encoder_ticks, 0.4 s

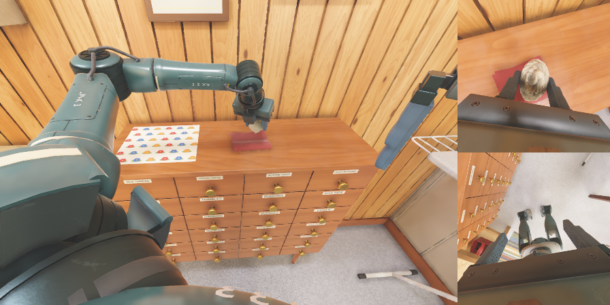R joints 129 22 -86 103 -50 98 -95, 318 -32 252, 0 0 -100, 0 -100 0, 110. L joints 110 61 -110 102 -108 69 -119, 556 340 65, 49 13 -86, 25 -97 0, 51. Torso joints 406. Camera 93 57 379, 58 51 -63, 66 -75 0
3518,2296,1066,3215,1479,3168,969,110,3298,2737,794,3213,825,2827,691,51,406

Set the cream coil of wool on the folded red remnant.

3519,2295,1066,3214,1479,3169,969,110,3278,2738,750,3221,787,2780,725,45,405
